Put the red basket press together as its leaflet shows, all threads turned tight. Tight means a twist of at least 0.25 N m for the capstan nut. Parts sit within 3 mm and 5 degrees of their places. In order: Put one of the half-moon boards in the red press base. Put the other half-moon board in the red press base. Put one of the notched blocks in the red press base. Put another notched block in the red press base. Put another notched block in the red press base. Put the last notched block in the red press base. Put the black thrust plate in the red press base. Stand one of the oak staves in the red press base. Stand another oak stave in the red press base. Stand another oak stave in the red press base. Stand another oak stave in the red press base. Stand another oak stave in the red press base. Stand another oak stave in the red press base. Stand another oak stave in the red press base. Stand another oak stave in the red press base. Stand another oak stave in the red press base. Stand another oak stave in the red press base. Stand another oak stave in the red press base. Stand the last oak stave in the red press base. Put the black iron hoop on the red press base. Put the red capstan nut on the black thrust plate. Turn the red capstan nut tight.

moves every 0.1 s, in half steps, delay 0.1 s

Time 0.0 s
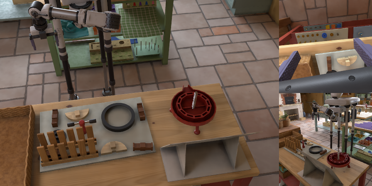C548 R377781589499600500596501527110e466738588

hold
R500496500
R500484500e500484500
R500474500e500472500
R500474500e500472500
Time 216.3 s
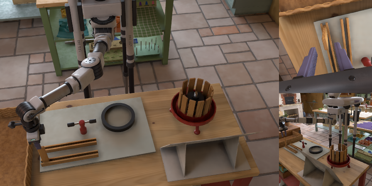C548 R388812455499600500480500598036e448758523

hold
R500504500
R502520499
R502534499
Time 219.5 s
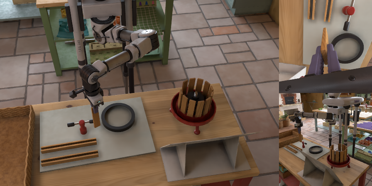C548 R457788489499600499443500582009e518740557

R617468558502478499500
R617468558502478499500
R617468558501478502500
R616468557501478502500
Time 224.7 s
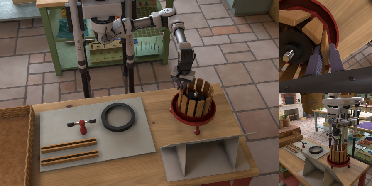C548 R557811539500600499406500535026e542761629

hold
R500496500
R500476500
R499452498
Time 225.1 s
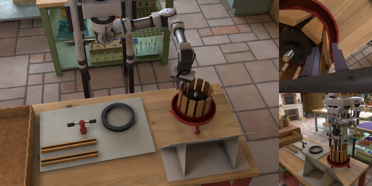C548 R557810539500600499407500535026e542760629

R491434494
R479430491
R453454483500502500500
R424490471500504500520
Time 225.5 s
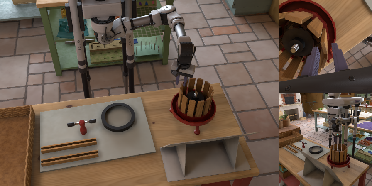C548 R554797538500600499407501535026e541753627

R404526464500506500500
R394550461501506502500
R392564460501506502500
R392568460500506500500
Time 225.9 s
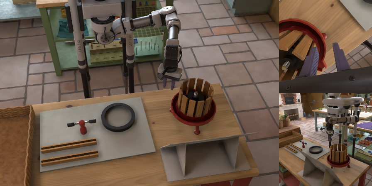C548 R534803530500600500408500539044e542755619

R393570459500506500500
R394572461501506502500
R397576461500506503500
R401580463498506501500e499544424
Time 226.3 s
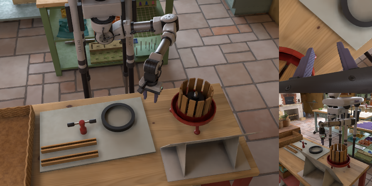C548 R511818522500600500410500543046e543760605

R412586468498506501500e495548425
R426590473
R451580481500504500500
R473562490
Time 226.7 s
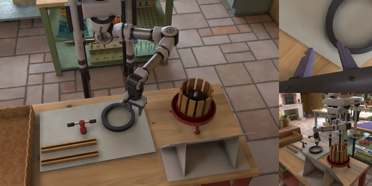C548 R494836515500600500411500546046e542770591

R490536497
R497514500498500501500
hold
hold
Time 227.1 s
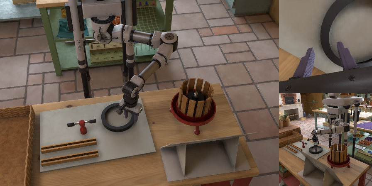C548 R491843515500600500412500547046e542772590

hold
R501520502
R501542502
R500552500
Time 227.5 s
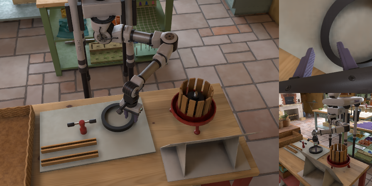C548 R492846515500600500412500547046e542774590

R500548500498498501460
R500530500498498501460
R500510500500500500460
hold
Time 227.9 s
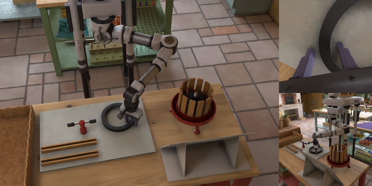C548 R492854515499600499412499547045e542778590

R500500500500500500462
hold
R500500500
hold
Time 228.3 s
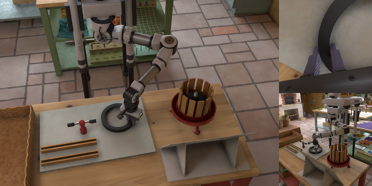C548 R492854515500600499412500547020e542777590

R498496501
R500474500
R500444500
R499408498
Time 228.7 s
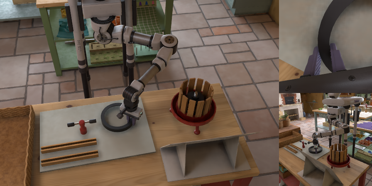C548 R492849515500600499412501547020e542774590

R498382501e500448507
R500368500e499444508
R507366500
R526370501501498502500
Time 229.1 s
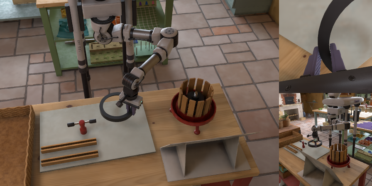C548 R492823515500600499412500547020e542762592

R545378504503496500500
R575396507500494500500
R596416509500494500500
R615442512
